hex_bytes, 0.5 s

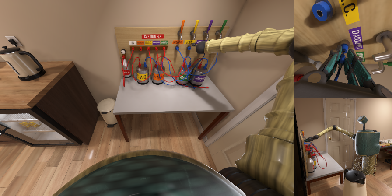R 505 341 953, 44 33 83, 59 -81 1, 19. Base. Camera 687, 0 72 69, 100 0 0

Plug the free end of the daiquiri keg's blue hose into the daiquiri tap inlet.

85C7EF888800800800FFF7FE8007FD
